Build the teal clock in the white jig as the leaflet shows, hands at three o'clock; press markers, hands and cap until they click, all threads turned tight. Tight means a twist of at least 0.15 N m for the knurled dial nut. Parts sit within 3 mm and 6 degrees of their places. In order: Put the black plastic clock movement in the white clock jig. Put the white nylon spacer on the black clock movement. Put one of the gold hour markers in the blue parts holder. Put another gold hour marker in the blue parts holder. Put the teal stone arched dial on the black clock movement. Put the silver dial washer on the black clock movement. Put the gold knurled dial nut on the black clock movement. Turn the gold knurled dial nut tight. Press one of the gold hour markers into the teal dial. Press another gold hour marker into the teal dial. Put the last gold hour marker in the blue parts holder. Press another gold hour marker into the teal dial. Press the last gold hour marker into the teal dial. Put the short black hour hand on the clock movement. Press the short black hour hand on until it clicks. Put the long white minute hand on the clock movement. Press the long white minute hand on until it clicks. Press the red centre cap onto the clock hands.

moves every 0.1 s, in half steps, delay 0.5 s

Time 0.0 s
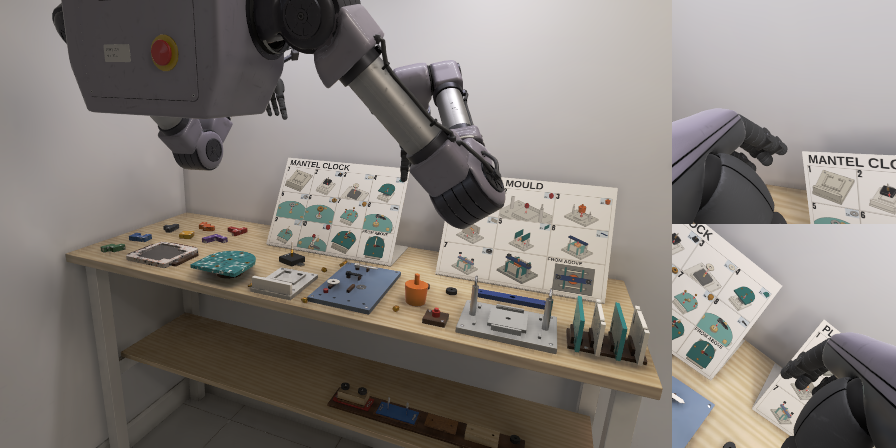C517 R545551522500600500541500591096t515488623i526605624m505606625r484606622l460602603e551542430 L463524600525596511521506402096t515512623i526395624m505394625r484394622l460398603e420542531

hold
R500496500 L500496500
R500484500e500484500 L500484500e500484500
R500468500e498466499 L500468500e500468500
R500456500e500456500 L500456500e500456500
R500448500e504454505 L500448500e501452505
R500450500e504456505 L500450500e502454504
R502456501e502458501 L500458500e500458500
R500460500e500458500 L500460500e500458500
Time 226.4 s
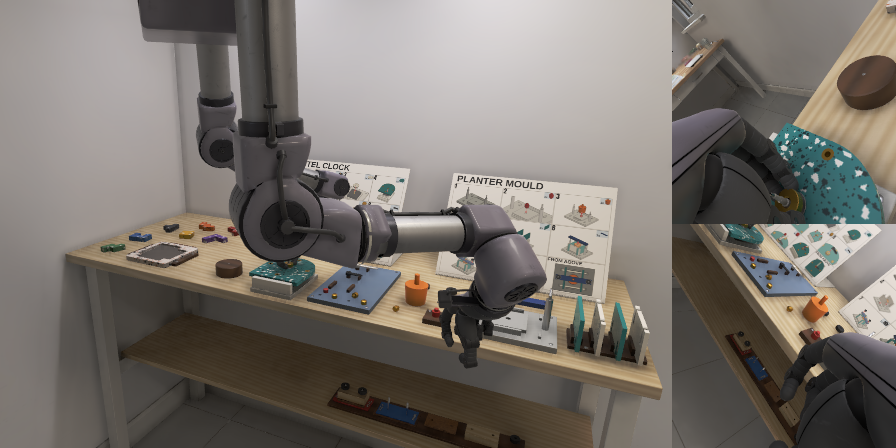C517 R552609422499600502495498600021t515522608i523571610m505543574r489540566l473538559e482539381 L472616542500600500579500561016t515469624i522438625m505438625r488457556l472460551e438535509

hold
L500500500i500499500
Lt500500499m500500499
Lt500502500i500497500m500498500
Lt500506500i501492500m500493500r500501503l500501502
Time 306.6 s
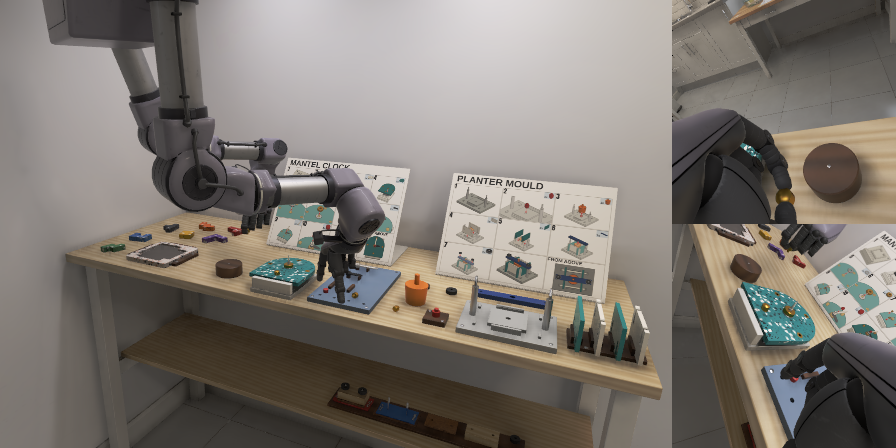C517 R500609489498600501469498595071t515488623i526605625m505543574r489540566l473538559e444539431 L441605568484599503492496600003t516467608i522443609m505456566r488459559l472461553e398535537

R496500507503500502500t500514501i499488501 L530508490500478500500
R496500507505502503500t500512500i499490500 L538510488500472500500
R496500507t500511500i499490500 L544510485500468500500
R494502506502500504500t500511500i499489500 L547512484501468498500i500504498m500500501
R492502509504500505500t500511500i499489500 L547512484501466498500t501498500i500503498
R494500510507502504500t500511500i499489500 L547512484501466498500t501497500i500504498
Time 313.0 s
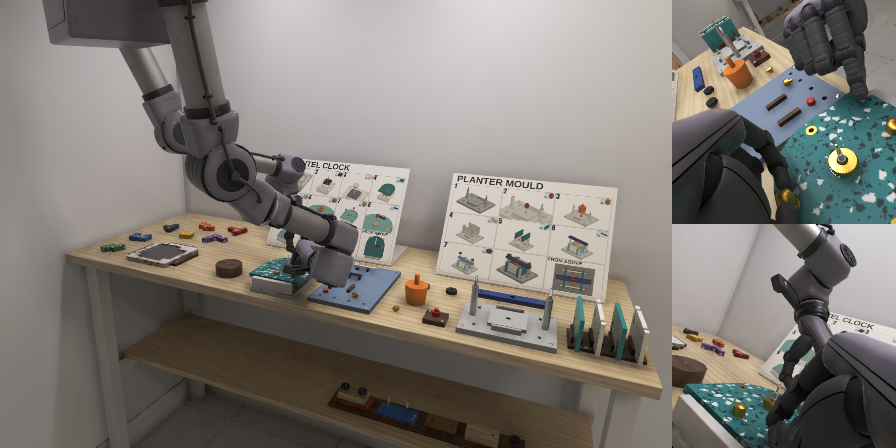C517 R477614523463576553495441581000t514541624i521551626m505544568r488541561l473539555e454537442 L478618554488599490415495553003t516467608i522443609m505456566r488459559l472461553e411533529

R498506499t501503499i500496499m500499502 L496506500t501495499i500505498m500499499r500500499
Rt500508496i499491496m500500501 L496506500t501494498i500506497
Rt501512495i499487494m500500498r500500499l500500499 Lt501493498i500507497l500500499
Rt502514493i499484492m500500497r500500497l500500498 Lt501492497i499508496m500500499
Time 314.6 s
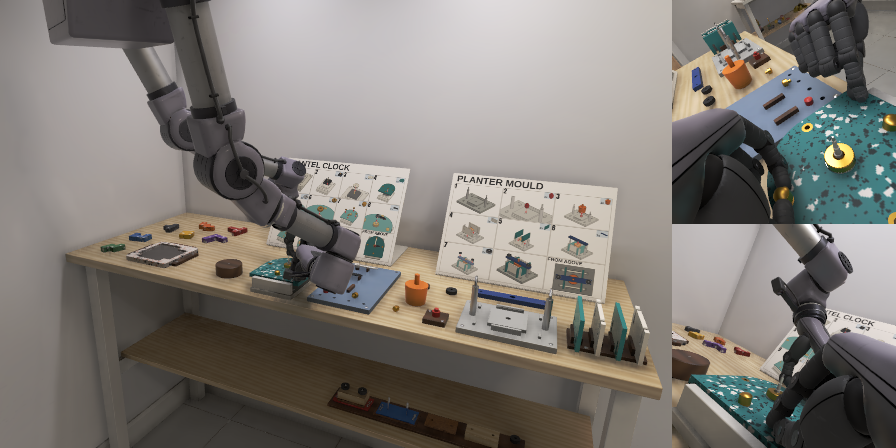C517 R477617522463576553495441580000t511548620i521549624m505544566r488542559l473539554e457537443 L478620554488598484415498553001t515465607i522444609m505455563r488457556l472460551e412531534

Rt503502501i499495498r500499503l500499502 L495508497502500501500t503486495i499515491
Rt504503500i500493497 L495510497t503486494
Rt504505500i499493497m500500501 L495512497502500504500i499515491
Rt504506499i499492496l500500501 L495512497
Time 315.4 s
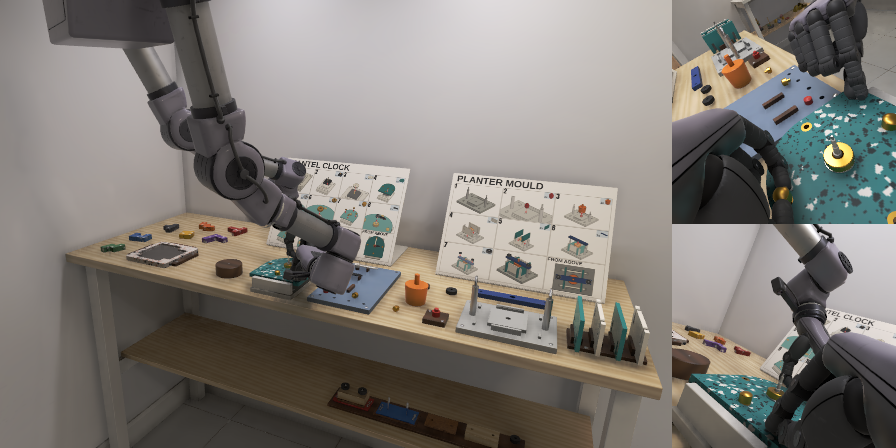C517 R477617522463576553495441581000t511548620i520547624m505544566r488542559l473539553e457537443 L478621554487598485415497553000t515465606i522444608m505455563r488457556l472460551e413531533

Rm500499502r500499502
R499496502t504496503i500499500m500499503r500499503l500499502 L497506498
R500492504t504494503i500502501m500499504r500499504l500499503 L498502499t504489496i499511494
R500494504t504496502m500500504 Lt501496499i499504498
Rt505500500i500497499r500500502l500500502 L501502498t500501500i500500499
Ri500497499r500500501 Li500499500
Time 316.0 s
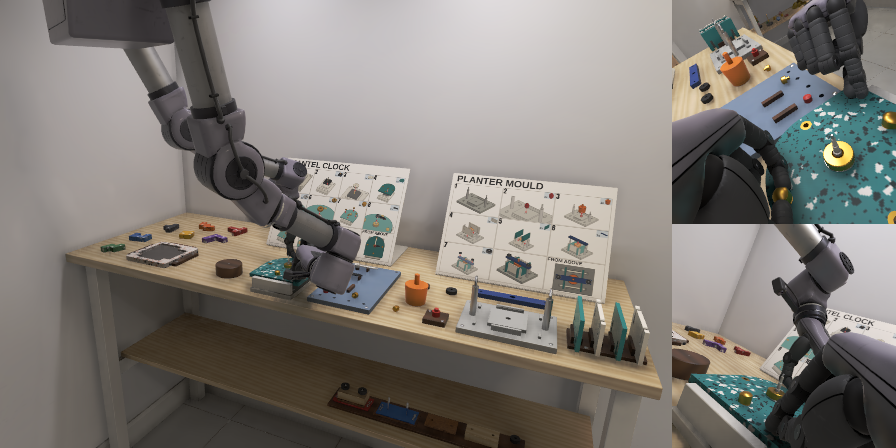C517 R477617522463576553495441580000t511549621i520548625m505544567r488541560l473539555e457537443 L478621554487598485415496553000t514465606i522444608m505455563r488457556l472460551e413531533

L500500500t500501500
Rt505501500i500496498 Li500499500
Rt504501500 Lt500503500i500497500
Rt505511495i499487494m500500499r500500499l500500499 Lt501507500i501492500m500501503r500501503l500501502
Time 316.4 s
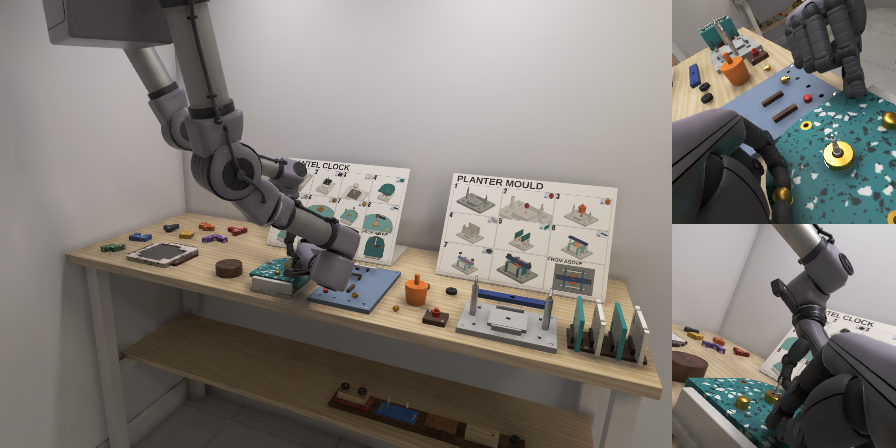C517 R477616522463576553495441581000t511547623i521549625m505543572r489540564l473538558e456537443 L478621554486598485415496553002t514466607i522444608m505455563r488457556l472460551e413531533

Rt505514494i499485493m500500497r500500497l500500498 Lt502508501i501491501m500501506r500501505l501502505
Rt505512494i499486493 Lt501504501i500494501m500500507r500501505l501502506
Rt504502499i500496499m500500497r500500497l500500498 Li500498501m500500506r500501505l500501505
Rt503496501i500502501m500500497r500500497l500500498 Lt500501501i500499501m500500506r500502506l500500504
Rm500500497l500500498 L498504499t501498500i500502500
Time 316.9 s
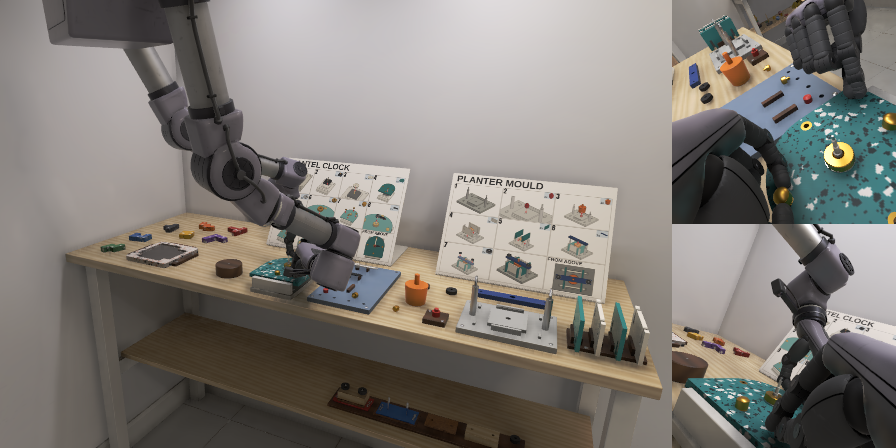C517 R477616522463576553495441581000t511547622i520548624m505543572r489540564l473538558e456537443 L478621554486598485415496553006t514469607i522441608m505455563r488457556l472460551e413531533

Rt502494501i500505501m500500499r500501500l500501499 L498504499503500499500t501497500m500500499r500501500l500500499
Rt502497500i500503501m500500502r500501503l500500501 Li500502500r500500497
Rm500500503r500500503l500500502 Li500502500m500500497
Rt502500500i500502501 Li500501500m500500497r500500497l500500498
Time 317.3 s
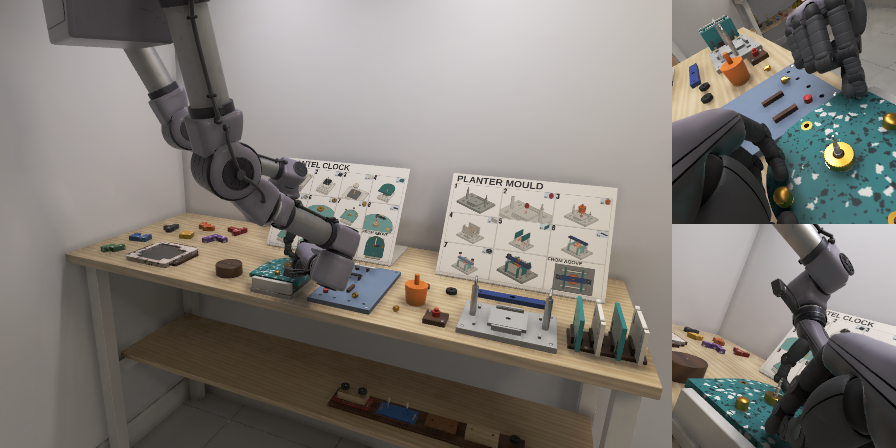C517 R477616522463576553495441581000t510548622i520547624m505544569r489540560l473538555e456537443 L478620554486598485415496553014t515474608i523434609m505456572r489459563l473462558e413531533

Ri500501500 Lm500500497r500499498
Rm500500499r500500499l500500499 Li500499500l500499498
R498500499 Lt499500500i500499501m500501500
Lt499501500m500500501r500500501l500500501
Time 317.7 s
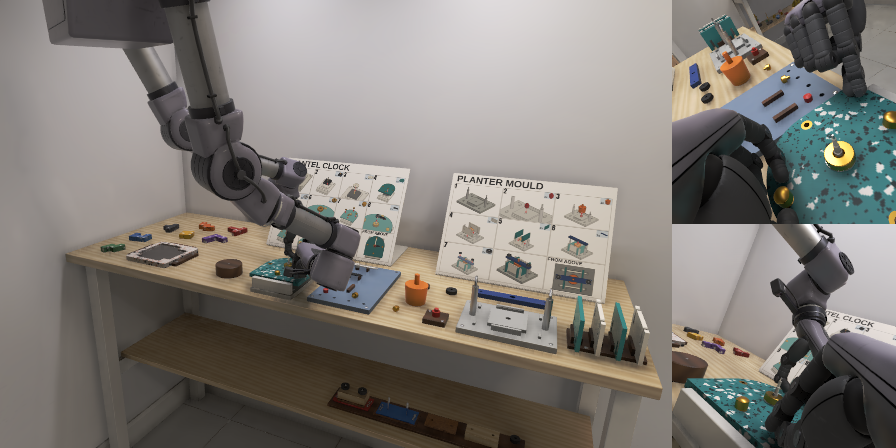C517 R477616522463576553495441581000t510545621i520547625m505544569r489541561l473538555e456537443 L478621554487598486415496553011t516472608i522436608m505456571r489460563l473462557e413531533

Rm500500499r500501499 Li500499501m500500502r500501502
Ri500502501 Lm500500502
Rt501499500 Lt500501501i500498501m500500502r500501502l500500501
Lm500500502l500500501
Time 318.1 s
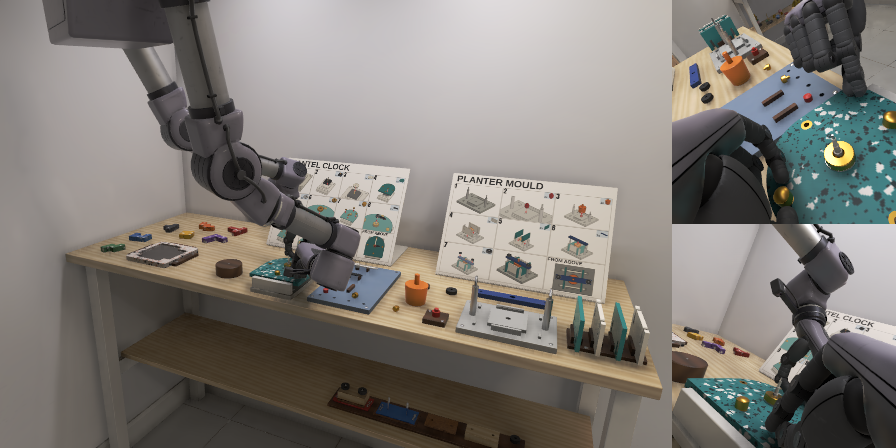C517 R477616522463576553495441581000t510546621i520547624m505544570r489540562l473538556e456537443 L478621554487598486415496553010t516471608i522436608m505456568r488459560l473462555e413531533

R498502499t501498500 L498500499
R498506496 L498492499r500500501l500500501
R499510495 L500482500m500500501
L502478501t500501500i500499500m500500503r500500503l500501502
L501482503
L499492502t500501500
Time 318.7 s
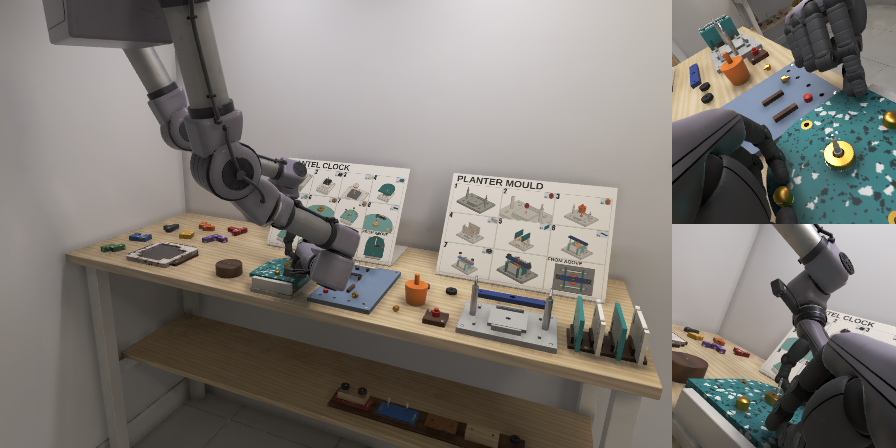C517 R477616522463576553495441581000t510546621i520548625m505544568r488541561l473538555e455537443 L478621554487598486415496553010t516471608i522436608m505456571r489460563l473462557e413531533

hold
Lt500499500
Lt500495500i500504500
hold
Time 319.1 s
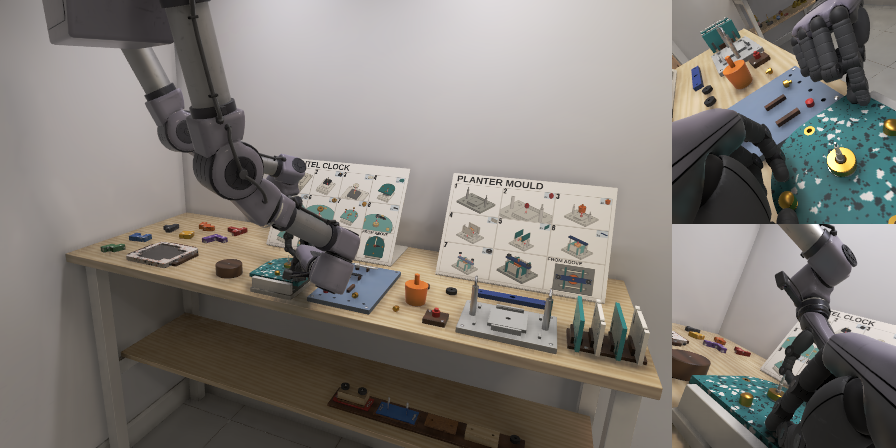C517 R477617522463576553495441580000t510547620i521549625m505544568r488541561l473538555e456537443 L478617554487598486415496553012t516473608i523434609m505457573r489460565l473462558e411532531

Li500504500
Rt500497501i500502501 Lt500498500i500504500
Li500504500
Lt500498500i500504500
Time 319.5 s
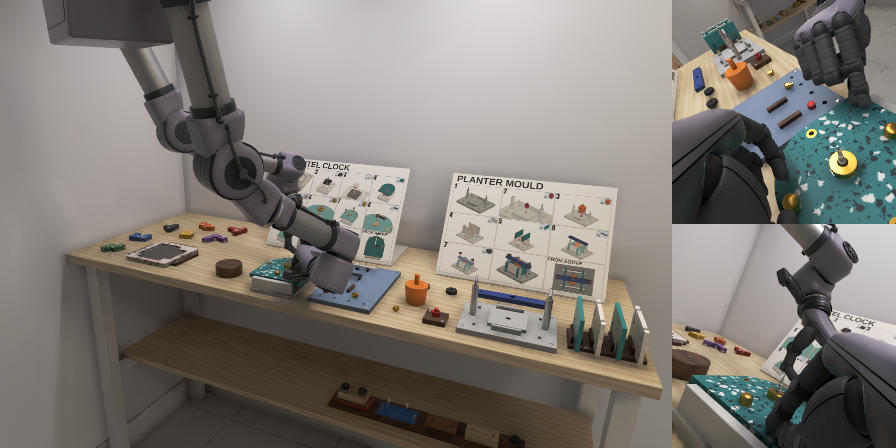C517 R477617522463576553495441580000t510547620i521549625m505544568r488541561l473538555e456537443 L478616555486598486415496553012t516472608i523434609m505456575r489460566l473463559e411532531

Rt500496501 Lt500497500i500504500
Lt500497500i500504500
Lt500496500i500504500
Li500505500
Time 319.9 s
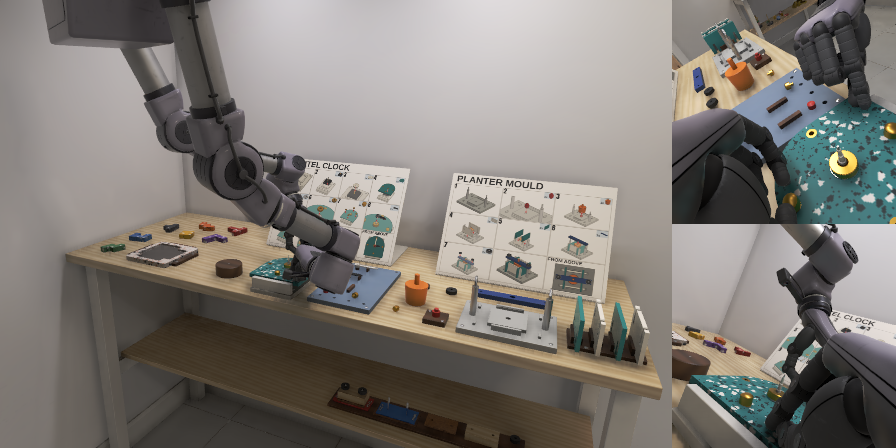C517 R477617522463576553495441580000t510547620i521549625m505544568r488541561l473538555e456537443 L478616555486598486415496553005t516468608i522440609m505456575r489460566l473463559e411532531

Lt500496500i500505500
Lt500496500
Lt500496500i500502500
Lt500496500
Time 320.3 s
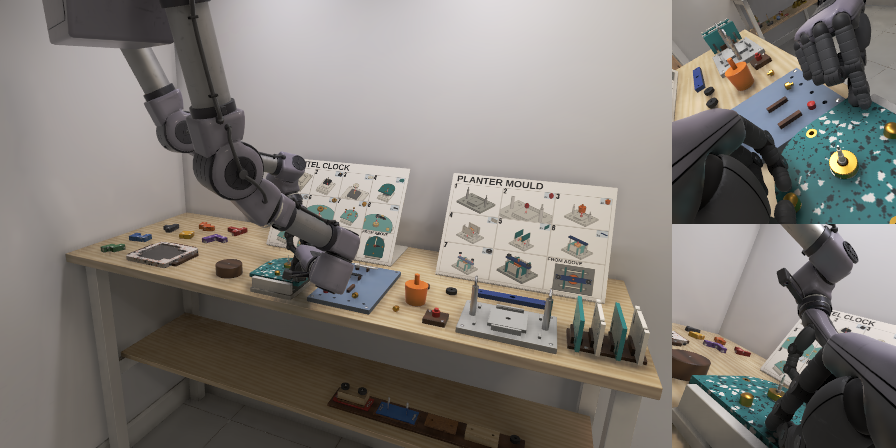C517 R477617522463576553495441580000t510546619i521549625m505544568r488541561l473538555e456537443 L478616555486598486415496553000t516465608i522445609m505456575r489460566l473463559e411532531

L500504500t500499499i500502499m500500499
L500508500t501498498i500504498m500500497r500500498l500499499
L498508499r500500497l500500498
L498508496m500500497r500500497l500500497
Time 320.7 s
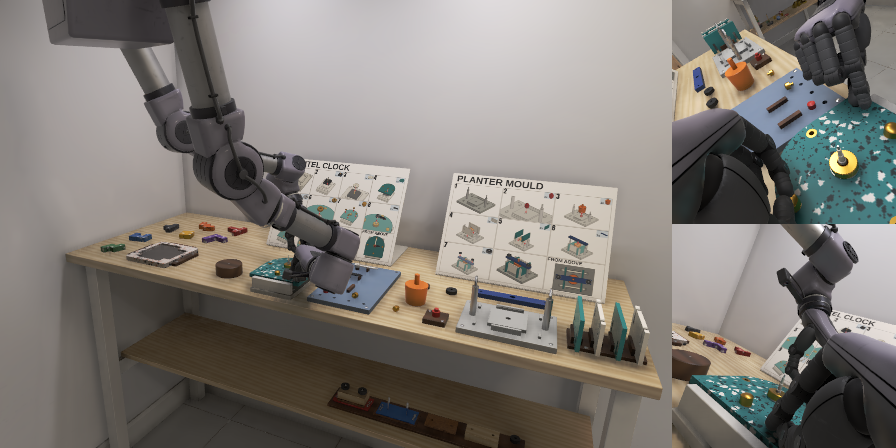C517 R477617522463576553495441580000t510546619i521549625m505544568r488541561l473538555e456537443 L478616555486598486415496553000t515461609i521449610m505456575r489460566l473463559e411532531

L496510495m500500497r500500497l500500498
L493512496t501496499i500504498r500499498l500499498
L493512496t501493498i500506497m500500497r500500497l500499498
Lm500500497r500500497l500500498
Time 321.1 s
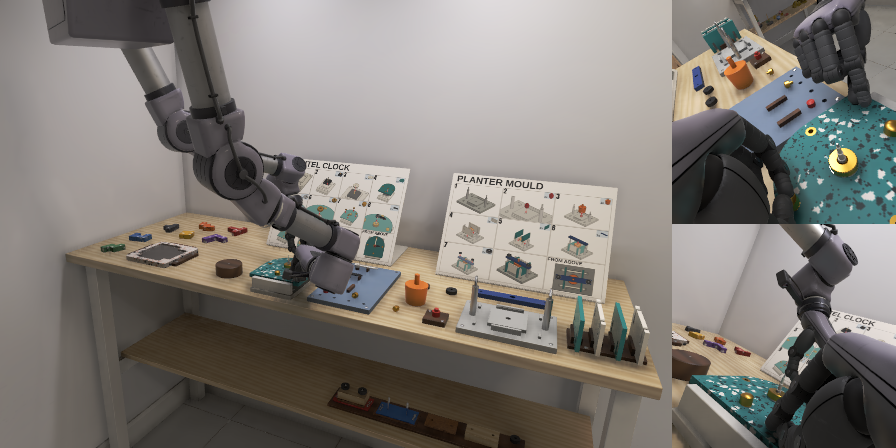C517 R477617522463576553495441580000t510546619i521549625m505544568r488541561l473538555e456537443 L478617555486598486415496553000t516460608i521450609m505456572r489460565l473462558e411532531

Lm500500497r500500497l500500498
Lm500500497r500499497l500499498
Lm500500497l500499498
R500498500 L498502496t501496498i500502498m500500499r500500499l500500499
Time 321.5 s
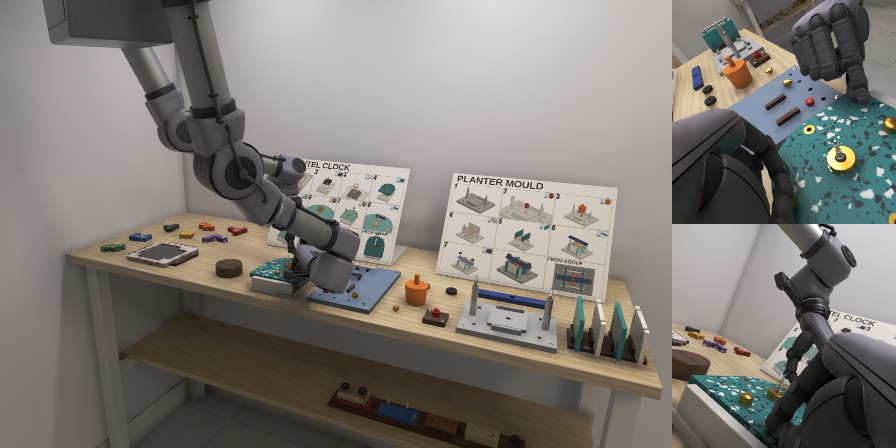C517 R477617522463576553495441580000t510546619i521549625m505544568r488541561l473538555e456537443 L478618555487598486415496553000t515460607i521450609m505456569r489459561l473462555e411532531

R501494503t500496501 L499494497t500505501i500493501m500500504r500501504l500501503
R500492504 L501486498t500512501i501485501m500500506r500501508l500502506
L503478499t500514502i501484501m500500506r500501508l500501506
Rt501502499i500499500 L502482501m500500506l500500504
